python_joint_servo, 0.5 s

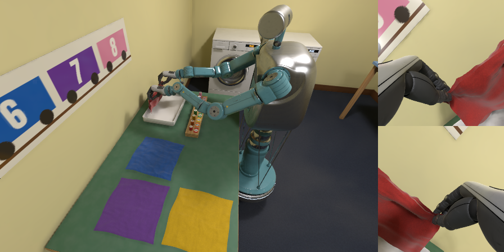R joints 58 5 -42 61 -15 -42 53, 755 -96 147, 57 1 -82, 82 0 57, 0, tips 15 43 124, 21 56 126, 4 60 124. L joints 57 4 -37 62 -16 -42 49, 756 102 148, 57 0 -82, -82 0 -57, 0, tips 15 -37 126, 21 -50 125, 3 -48 126. Torso joints 288. Base. Camera 275 1056 818, 17 -73 -66, -97 -24 1
right.servo_j([1.016, 0.095, -0.731, 1.066, -0.263, -0.740, 0.920])
right.gripper.move(0.000)
right.move_thumb(0.015, 0.043, 0.124)
right.move_index(0.021, 0.056, 0.126)
right.move_middle(0.004, 0.060, 0.124)
left.servo_j([0.988, 0.073, -0.654, 1.075, -0.283, -0.730, 0.847])
left.gripper.move(0.000)
left.move_thumb(0.015, -0.037, 0.126)
left.move_index(0.021, -0.050, 0.125)
left.move_middle(0.003, -0.048, 0.126)
torso.move(0.288)
base.move(0.000, 0.000, 0.000)

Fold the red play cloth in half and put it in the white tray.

right.servo_j([0.959, 0.092, -0.732, 1.054, -0.302, -0.718, 0.942])
right.move_thumb(0.016, 0.056, 0.119)
right.move_index(0.020, 0.046, 0.122)
right.move_middle(0.004, 0.058, 0.124)
left.servo_j([0.923, 0.070, -0.650, 1.073, -0.326, -0.702, 0.880])
left.move_thumb(0.017, -0.057, 0.119)
left.move_index(0.020, -0.041, 0.122)
left.move_middle(0.005, -0.043, 0.123)
